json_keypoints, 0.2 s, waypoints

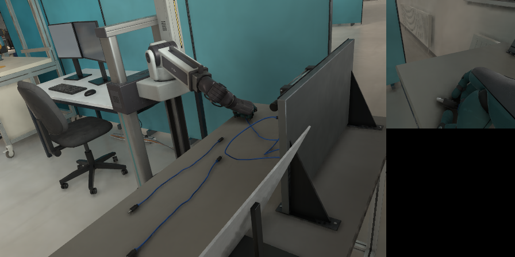R 531 34 -4, -31 35 -88, 74 68 1, 10, tips 18 27 103, 18 68 104, 6 37 86, -9 32 78, -18 32 70. Base. Camera 1387 -1028 592, -69 59 -42, 69 70 -15
{"arm": {"points": [568.5, -7.4, 102.4, 520.0, 24.2, -3.8, 542.2, 44.7, -3.5], "thumb": [17.8, 27.2, 103.5], "index": [17.9, 68.3, 104.1], "middle": [5.9, 36.5, 86.2], "ring": [-8.8, 31.9, 78.4], "little": [-18.1, 32.3, 70.0]}, "base": [0.0, 0.0, 0.000]}

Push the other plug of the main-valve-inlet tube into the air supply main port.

{"arm": {"points": [567.9, -6.7, 97.8, 521.0, 26.6, -8.2, 538.7, 42.9, -8.2], "thumb": [17.8, 32.2, 104.5], "index": [17.8, 65.8, 105.1], "middle": [5.8, 36.7, 86.4], "ring": [-9.0, 31.2, 77.3], "little": [-17.8, 32.7, 70.3]}, "base": [-0.1, 0.0, 0.000]}
